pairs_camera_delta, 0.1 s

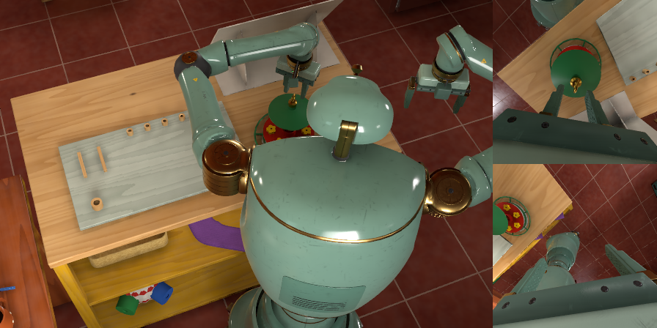R 458 -146 1562, -2 54 84, 99 11 -5, 110. L 138 -207 1783, -2 54 84, -90 -38 22, 40. Camera 2393, 2 -54 -84

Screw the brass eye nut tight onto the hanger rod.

R: position x=+0 y=+0 z=+0 rotation rx=+0.0 ry=+0.0 rz=+0.1 | L: position x=+20 y=-10 z=-34 rotation rx=+0.0 ry=+0.0 rz=+0.1
